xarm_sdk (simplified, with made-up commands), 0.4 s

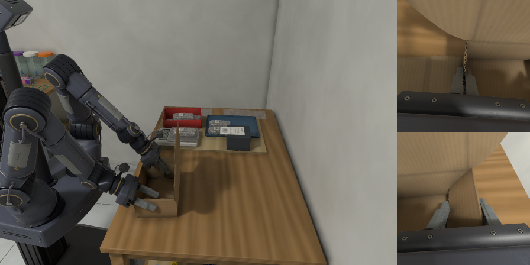R 472 -69 54, 85 18 -49, 22 -98 2, 55. L 458 128 41, 62 12 -78, 18 -98 0, 2. Base. Camera 791 -772 741, -19 85 -48, 98 22 0
right.set_servo_cartesian([472.1, -68.8, 53.9, 178.1, -60.8, 14.1])
right.set_gripper_position(428)
left.set_servo_cartesian([458.2, 127.8, 40.7, -179.7, -39.0, 10.2])
left.set_gripper_position(19)
base.move(0.0, 0.0, 0.0)

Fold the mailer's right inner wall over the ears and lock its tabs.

right.set_servo_cartesian([478.0, -65.8, 59.8, 176.2, -66.0, 15.4])
right.set_gripper_position(495)
left.set_servo_cartesian([456.9, 124.3, 40.0, -179.8, -38.7, 9.3])
left.set_gripper_position(27)
